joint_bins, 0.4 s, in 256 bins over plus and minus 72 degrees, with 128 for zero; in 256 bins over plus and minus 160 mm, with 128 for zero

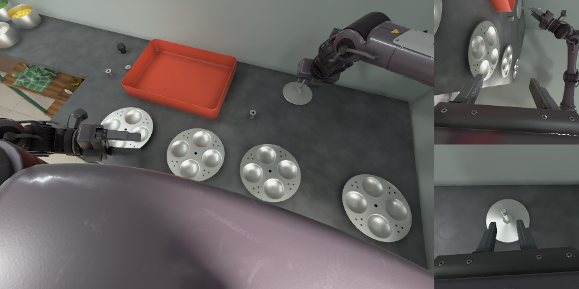R joints 95 23 -112 73 -50 -12 -45, 684 -109 857, 50 5 -87, 10 -100 0, 34. L joints 87 129 -122 123 -36 52 -68, 257 304 892, 40 -85 -33, 13 -30 94, 80. Torso joints 677. Base. Camera 113 22 1367, 41 14 -90, 33 -94 0

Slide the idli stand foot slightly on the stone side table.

125 121 127 113 130 133 123 0 128 128 128 128 128 128 128 185 128 128 128 128
